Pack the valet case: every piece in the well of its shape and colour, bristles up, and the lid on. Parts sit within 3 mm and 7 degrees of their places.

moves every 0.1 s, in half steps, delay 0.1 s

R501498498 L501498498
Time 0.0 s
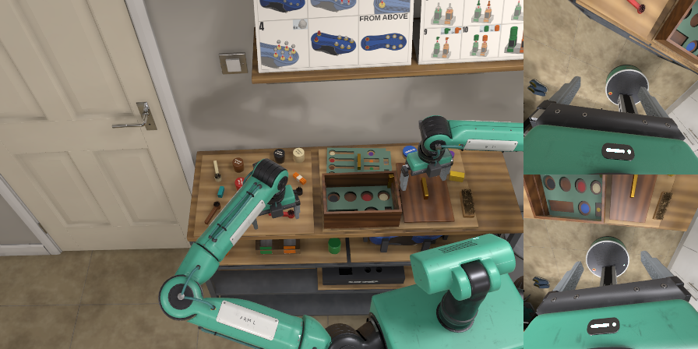C554 R590831479501600500597499523110e680789470 L482835455500600499597500522110e428793380

L501510498
L503528499
L503552499
L501570498
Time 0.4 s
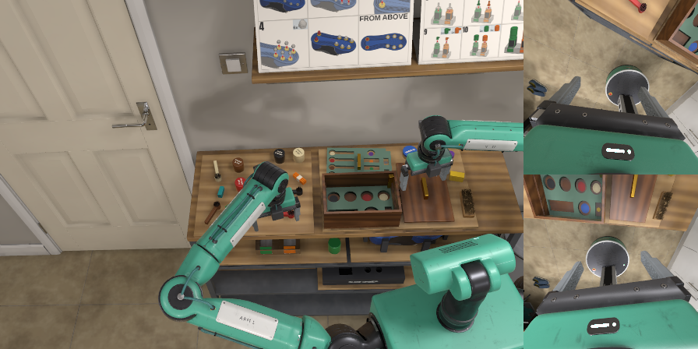C554 R590831479501600499597499523110e680789470 L482839455500600499597500522110e427794381

L501576498
L502574496e496522505
L501560498e497516503
L503542499e500510506
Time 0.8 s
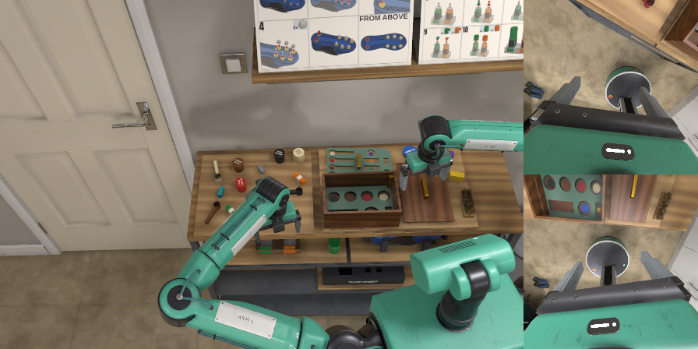C554 R589831479501600499597499523110e680789470 L482856455500600499598500522110e426800381

L503522499
hold
hold
hold
hold
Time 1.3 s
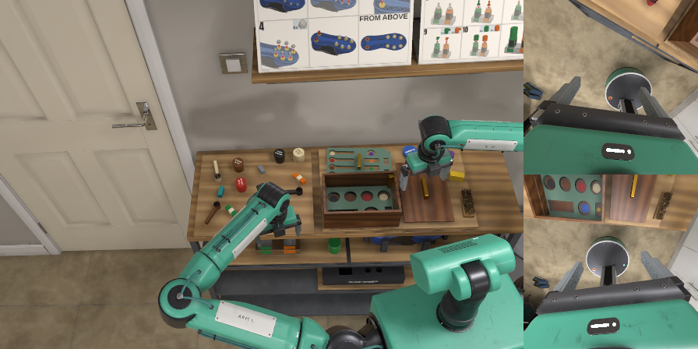C554 R590831479501600499597499523110e680789470 L482860455500600499598500522110e425801381

hold
L503496497
hold
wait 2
B504503496
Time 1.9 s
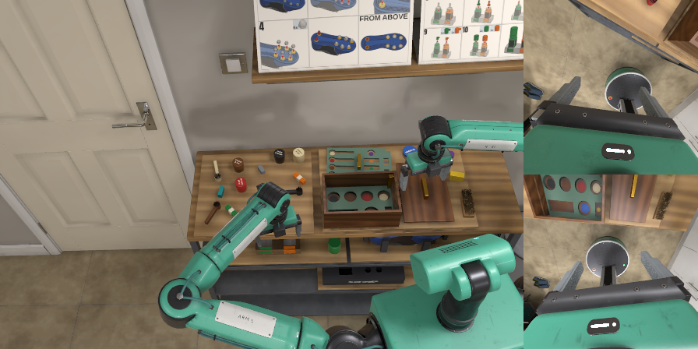C554 R590831479501600499597499523110e680789470 L483860455500600499598500522110e425801381

B513510487
L500500500 B524519474
B534526464
R497502503 B542531457
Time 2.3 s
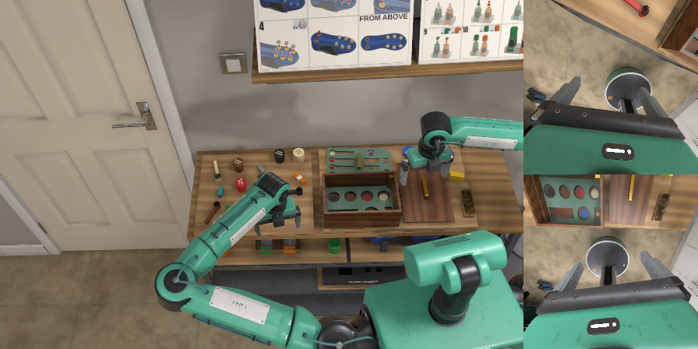C554 R590831484501600500599499517110e680789470 L482860466500600500599500516110e421801392

B544533454
B543532455
B539529460
B530523468
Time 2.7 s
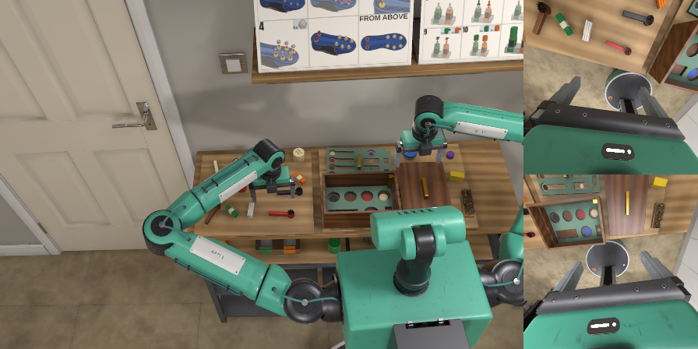C554 R589831499501600499600499503110e677789472 L480860496500600499600500503110e410801430

B519514479
hold
hold
hold
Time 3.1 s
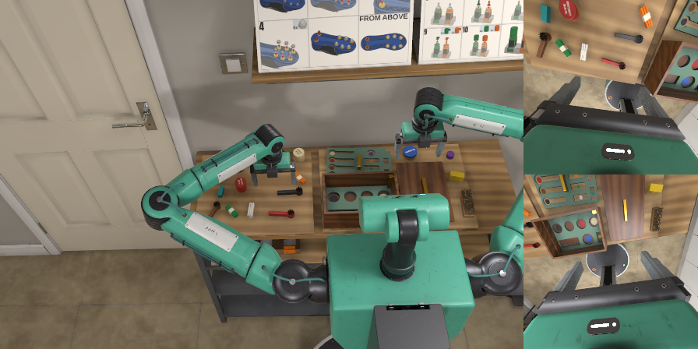C554 R591831504501600499600499498110e677789473 L481860506500600499600500498110e407801449

hold
hold
hold
hold
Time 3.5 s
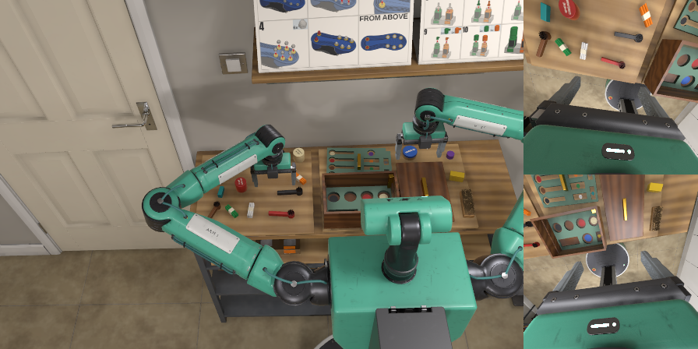C554 R591831504501600499600499498110e677789473 L481860506500600499600500498110e407801448

hold
R504520502500500500464
R502546510
R505570515
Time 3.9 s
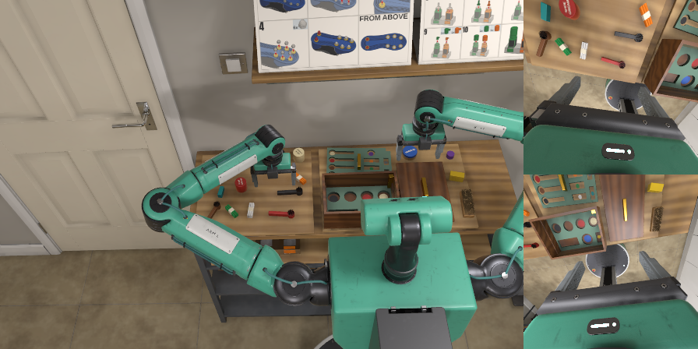C554 R591835504501600499600499498093e677790473 L481860506500600499600500498110e407801448

R507586520
R508588523e504542512
R507580525e502534510
R509558530
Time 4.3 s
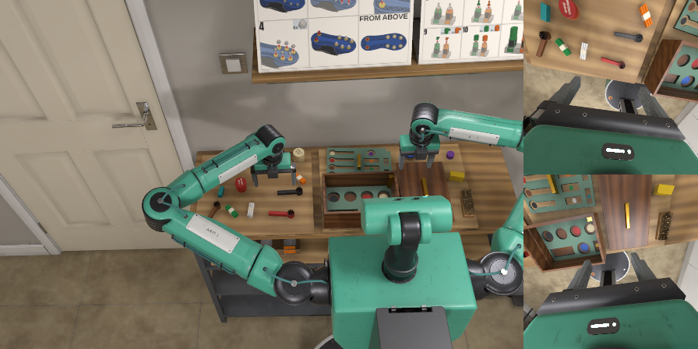C554 R592853509501600499600499498074e678799476 L481860506500600499600500498110e407801448

R512534539
R515514558502500501500
R517502574
R517504574502502501500
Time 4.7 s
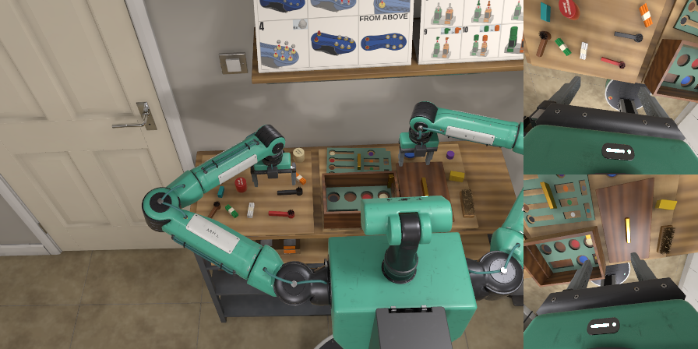C554 R595860521501600499600499498074e677804478 L481860506500600499600500498110e407801448

R515512564
R514532560e480516518
R516552561e479526519
R516564565e479534519
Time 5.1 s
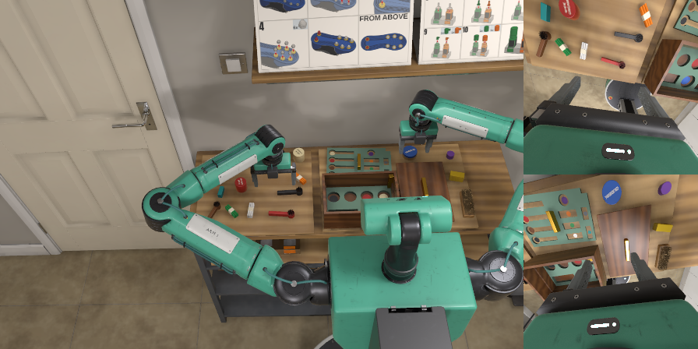C554 R598866536501600499600499497074e673807481 L481860506500600499600500498110e407801448

R518572566e473540523
R517574568e471542523
R516572567e467538521
R515568564504502502500
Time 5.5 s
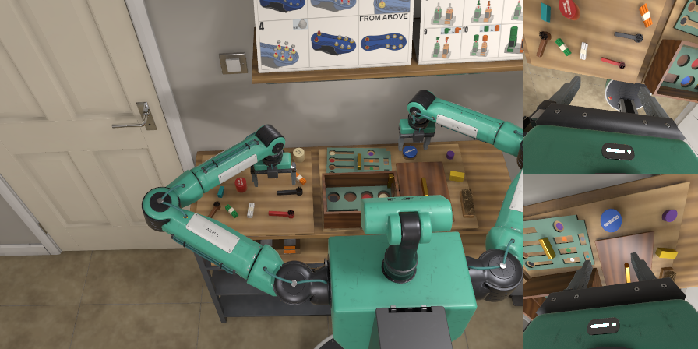C554 R602882551501600498600499497074e668815486 L481860506500600499600500498110e407801448

R513560557 L501498498
R511546541
R506530526
R504512512
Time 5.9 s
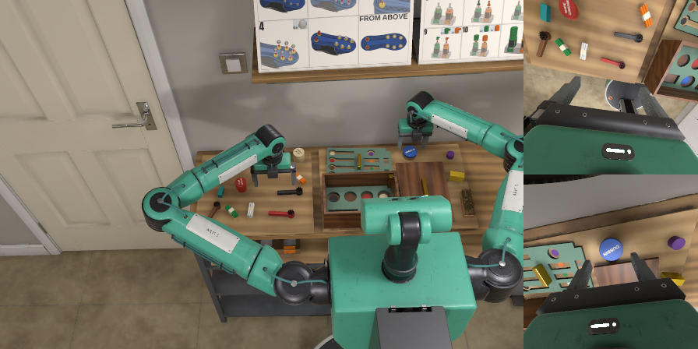C554 R604895562500600499600500497074e661822490 L481860506500600499600500498110e407802448

R501500503
hold
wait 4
R503496497
hold
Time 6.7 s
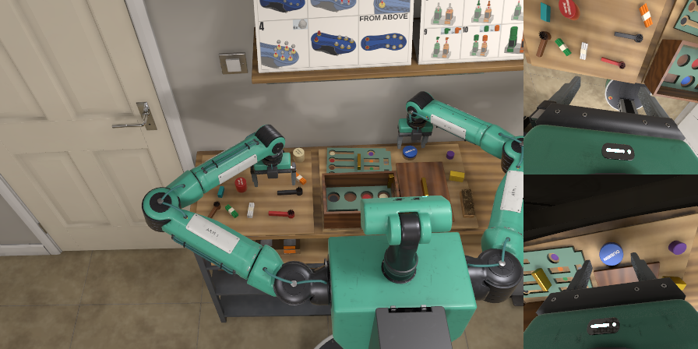C554 R604896564500600500600500497074e660823490 L481860506500600499600500498110e407802448

R502498496
hold
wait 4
R501504498
R502512496
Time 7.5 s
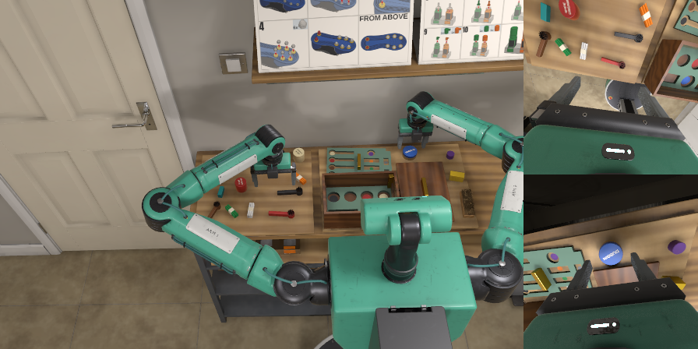C554 R605896563500600500600500497074e660823490 L481860506500600499600500498110e407802448

R503528497498500499500
R503540499
R501534498
R501520498
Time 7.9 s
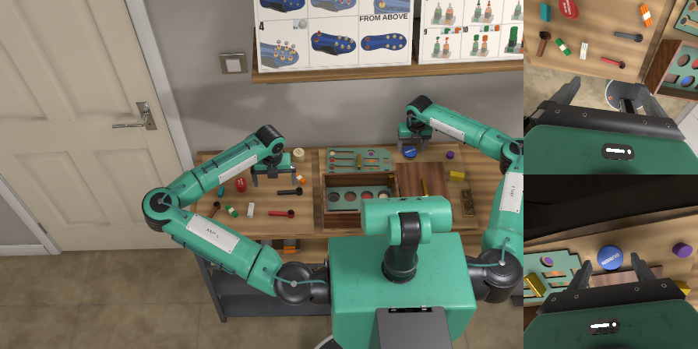C554 R605902563501600499600499497074e659827491 L481860506500600499600500498110e407802448

hold
hold
R501498498502500501466
hold
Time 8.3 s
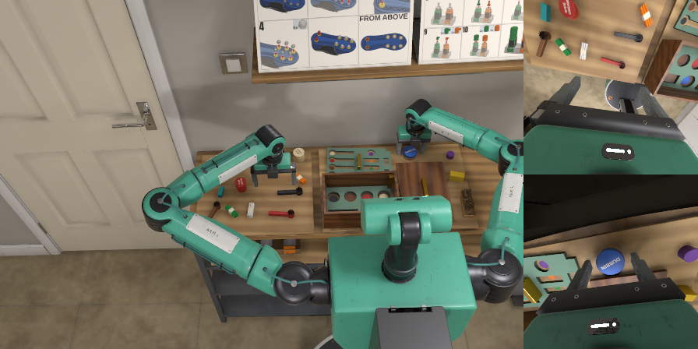C554 R605905563501600499600499497074e659828491 L481860506500600499600500498110e407802448

hold
hold
hold
hold
R502476496
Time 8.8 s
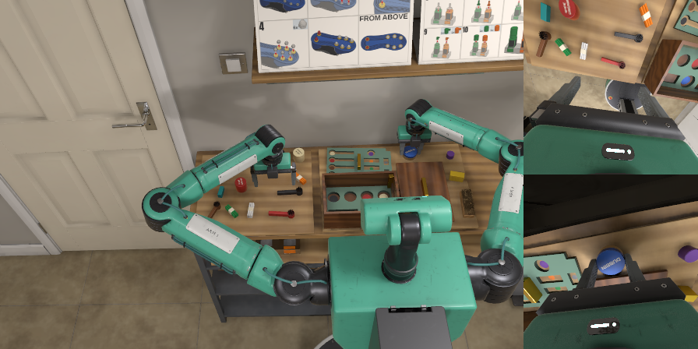C554 R605905563500600500600500497051e659828491 L481860506500600499600500498110e407802448

R500454496
R493446486
R484448472
R472448454
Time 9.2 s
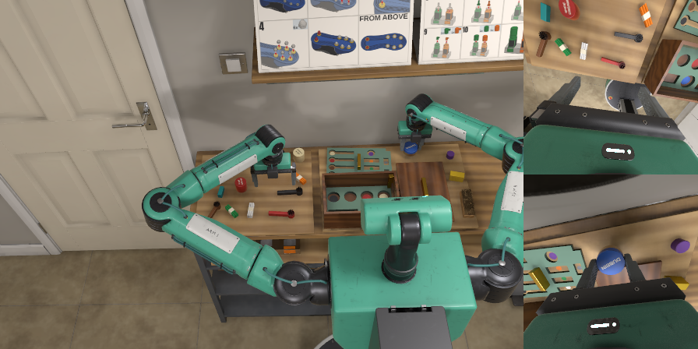C554 R603896561500600500600500497051e660824490 L481860506500600499600500498110e407802448

R461446438
R457446430498500499500
R454444429
R454448429e499466497
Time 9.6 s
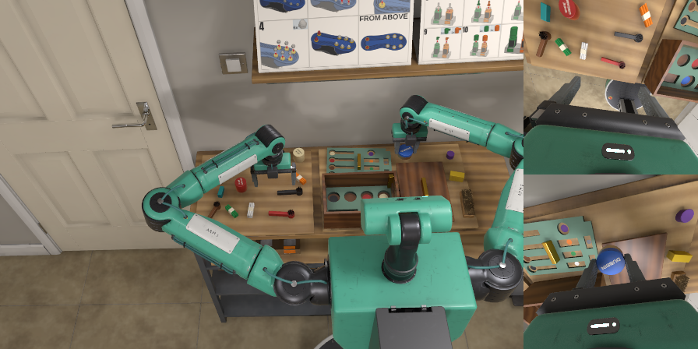C554 R595884548501600500600499497051e664818488 L481860506500600499600500498110e407802448

R455454430
R454468427
R451484424
R448494420
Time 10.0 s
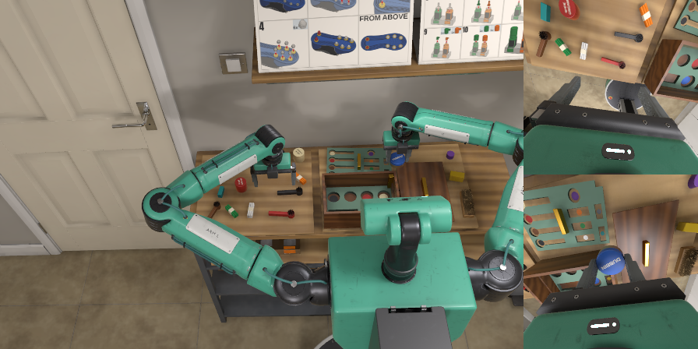C554 R584876533501600500600499496051e664811487 L481860506500600499600500498110e407802448

R446498417
R444500414
R446502415
R450506421e466494514
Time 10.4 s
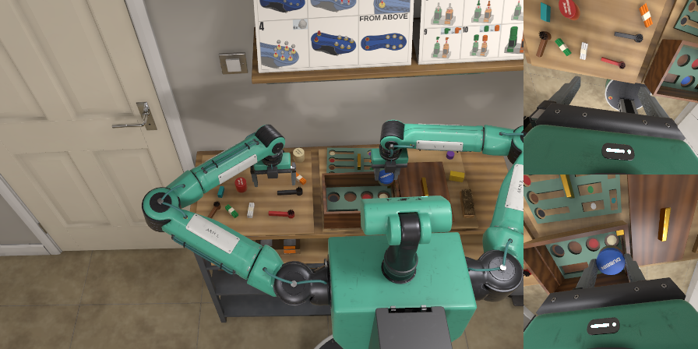C554 R572876515501600500600499496051e661810489 L481860506500600499600500498110e407802448

R455508430
R466504445
R478502463
R491500481
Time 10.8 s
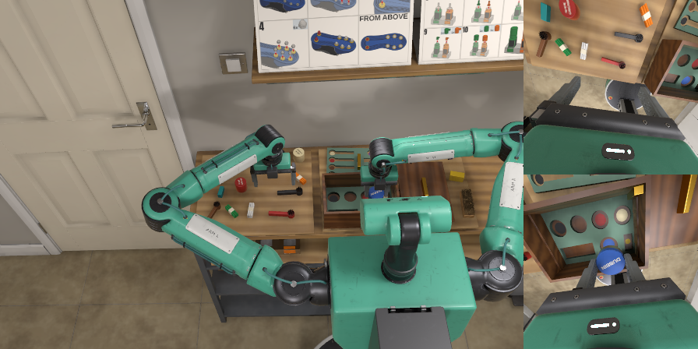C554 R562877501501600500600499497051e654809492 L481860506500600499600500498110e407802448

hold
hold
hold
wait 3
R500526500
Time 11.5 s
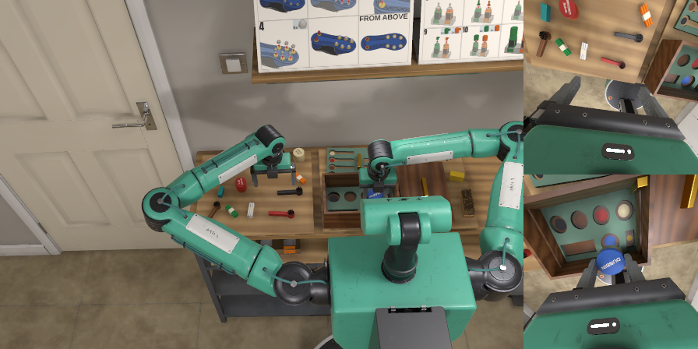C554 R561877500501600500600499497051e653809492 L481860506500600499600500498110e407802448

R499554502
R500566500
R503564499500500500500
R501556498
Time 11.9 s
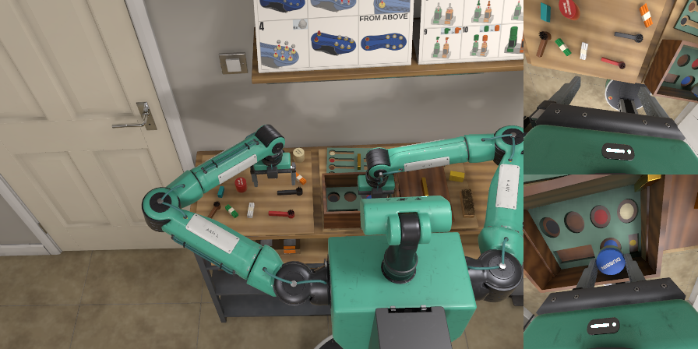C554 R561889500501600500600499497051e652815493 L481860506500600499600500498110e407802448

R501546498
R501534498
R503524497e497510501
R503516499
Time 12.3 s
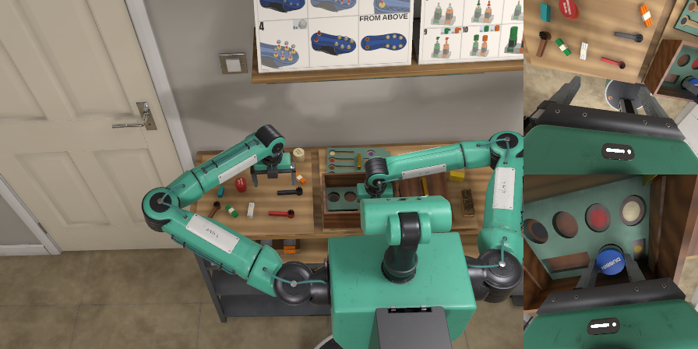C554 R561899500501600500600499497051e650821494 L481860506500600499600500498110e407802448

R501510498
hold
R503500499
hold
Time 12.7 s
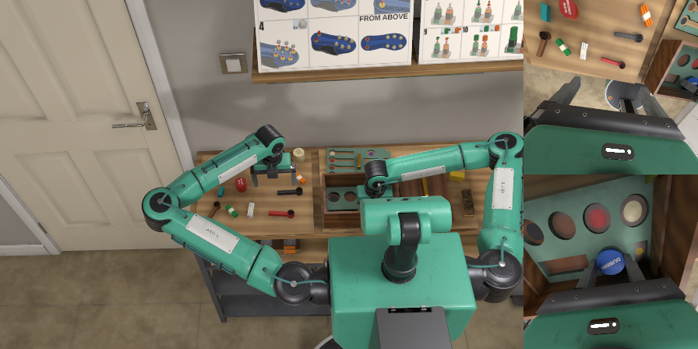C554 R561901500501600500600499497051e650822494 L481860506500600499600500498110e407802448

hold
R501504498
R501508498500500500510
R503506497500500500506
R503500499
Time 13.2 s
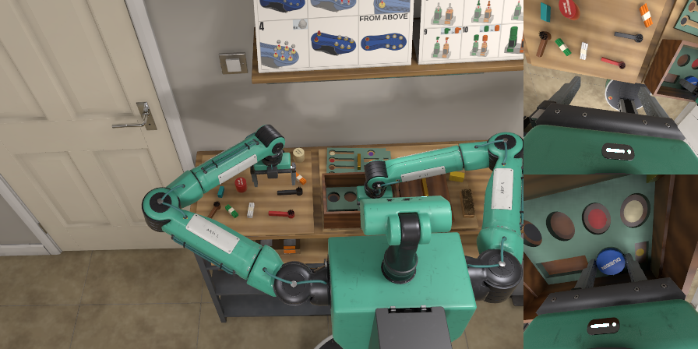C554 R561903500501600500600499497061e650823494 L481860506500600499600500498110e407802448

hold
R501498498
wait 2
R501482498 L494500515
R501464498 L486504535
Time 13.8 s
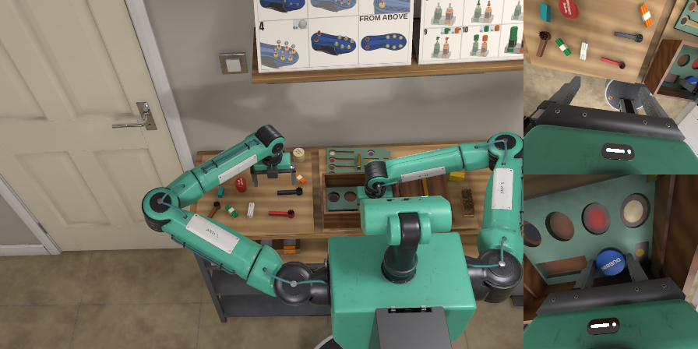C554 R561903500501600500600499497057e650823494 L481860506500600499600500498110e407802448

R503450497 L478508554
R503438497 L474510567
R501426498 L471508577e519498532
R503426497 L468510578e524496536
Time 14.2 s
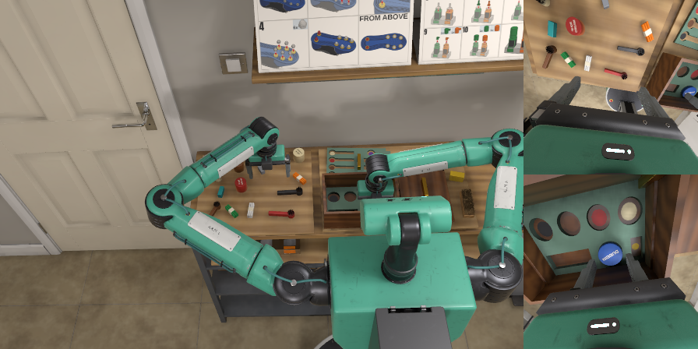C554 R561892500501600500600499497057e651817494 L476862518500600499600500498110e409803452

R518440499 L470508574e521502533
R535462499 L473508565e520504530
R560482501 L482504549e518500525
R581494503500502500500 L490502528
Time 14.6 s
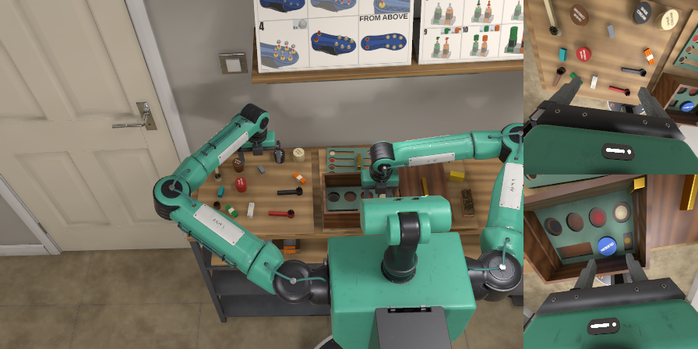C554 R565879500501600500600499496057e656810491 L469865534500600499600500498110e414803459

R594498502 L497500512
R600500504500502500500e582500449 L499498502502500501500
R600502504
R600504504500502500500
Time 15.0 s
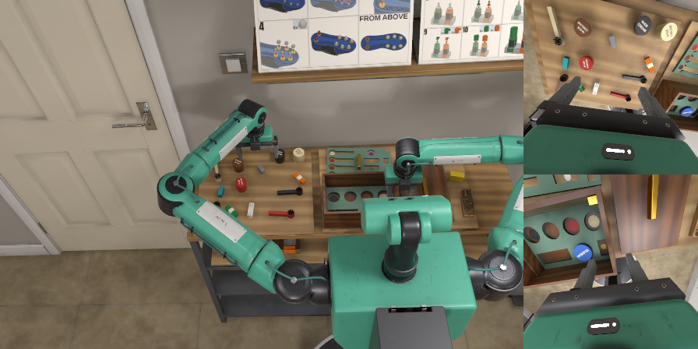C554 R585879502501600500600499495057e674810482 L467866539500600499600500498110e415803461

R600512504
R600522504501502498500
R595528505501502498500
R595530505500502500500e555516436
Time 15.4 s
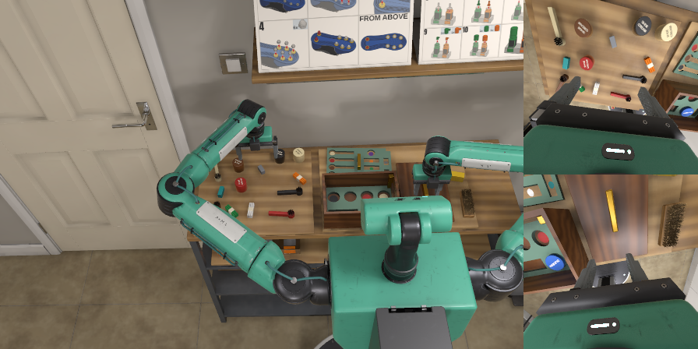C554 R607882503501600500600499494057e691814467 L467866539500600499600500498110e415803461

R597528505500502500500e548510436
R595528507501502498500
R589526504501502498500
R581524503
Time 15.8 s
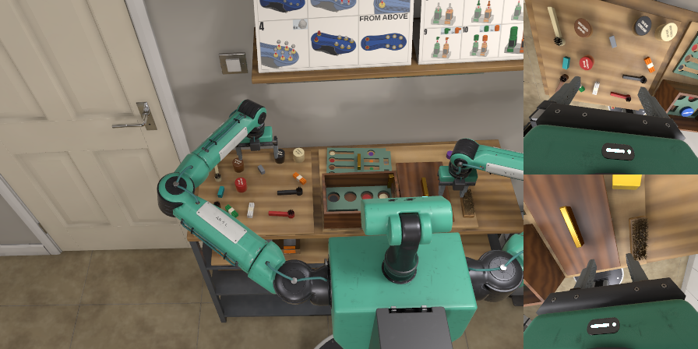C554 R628889504501600499600499493057e703817452 L467866539500600499600500498110e415803461

R559518503500502500500
R539512501
R519504501
hold
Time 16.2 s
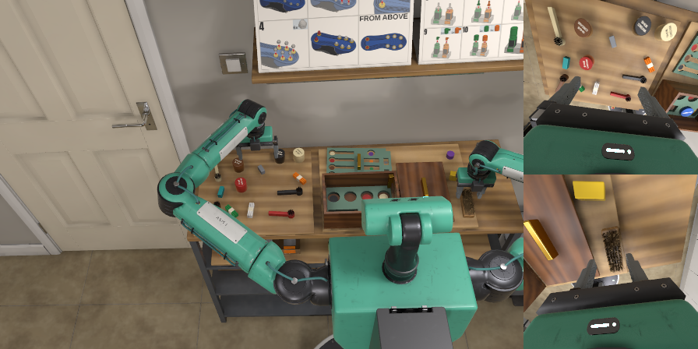C554 R642893505500600499600500491057e708820443 L467865539500600499600500498110e415803461

hold
R499498497
hold
hold
hold
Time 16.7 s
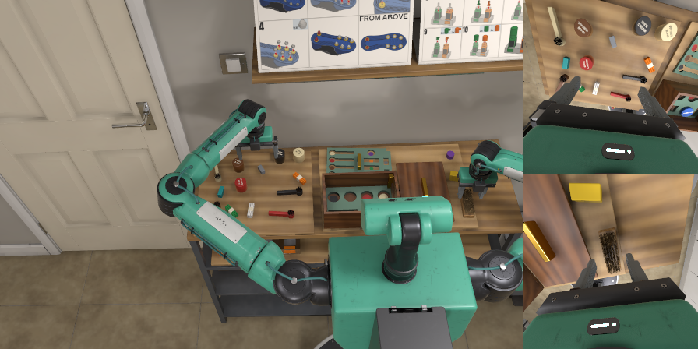C554 R643894505501600499600499491057e708820442 L467866539500600499600500498110e415803461

hold
hold
hold
hold
hold
R499498497
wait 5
R500514500
R501528498
R501540498
R499544497
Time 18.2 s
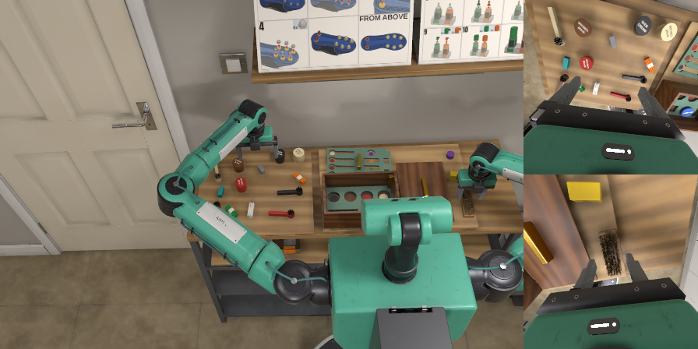C554 R643897505501600499600499491057e708821443 L467866539500600499600500498110e415803461

R501534498e496508509
R501518498e495500507
R499508497
hold
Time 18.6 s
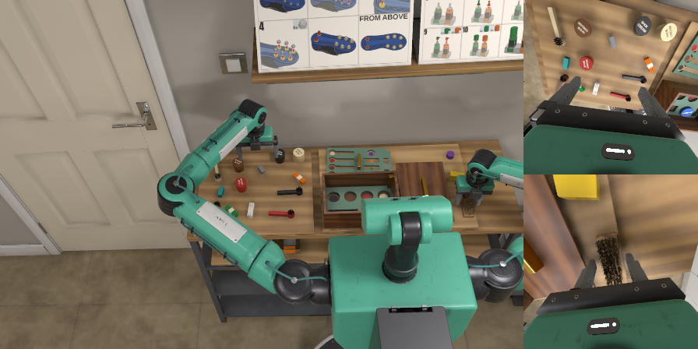C554 R643904505501600499600499491057e707823444 L467866539500600499600500498110e415803461

hold
R501498498500500500464
hold
hold
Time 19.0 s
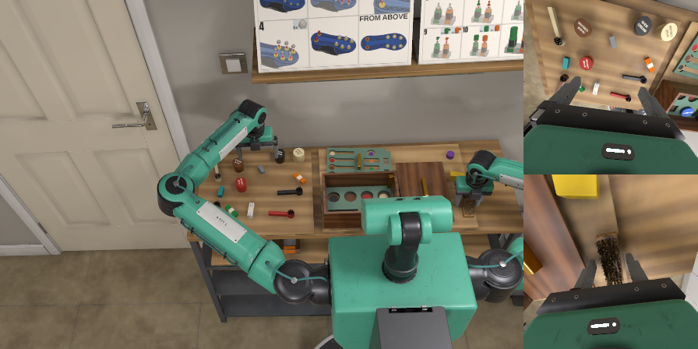C554 R643905505501600499600499491049e707823445 L467866539500600499600500498110e415803461

hold
hold
hold
R498476499
R494454500500502500500
